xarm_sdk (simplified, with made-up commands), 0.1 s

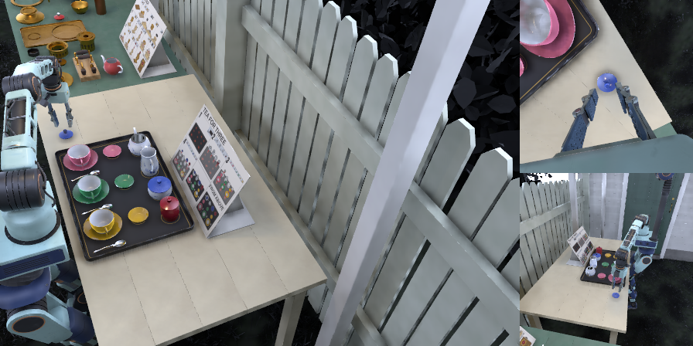R 202 676 83, 3 5 -100, -93 37 0, 42. Base. Camera 133 -1064 1443, 36 61 -70, 90 -43 9
arm.set_servo_cartesian([202.3, 675.7, 83.2, -179.7, 3.4, -112.0])
arm.set_gripper_position(259)
base.move(0.0, 0.0, 0.0)

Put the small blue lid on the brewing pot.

arm.set_servo_cartesian([201.9, 678.6, 81.3, -179.8, 3.9, -111.8])
base.move(0.0, 0.1, 0.0)
